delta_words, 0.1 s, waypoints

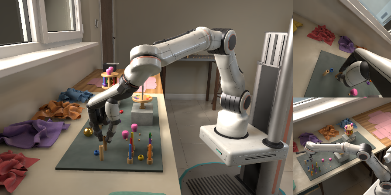R -134 350 676, 0 100 0, -92 0 38, 0, tips 21 53 176, 23 80 178, 9 62 95, -14 57 84, -30 58 76. Base. Camera 410, 0 30 95, 100 -1 0

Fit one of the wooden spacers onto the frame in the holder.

R up 2t501512496i501489496m500500497r500501497l501500499 B500500500
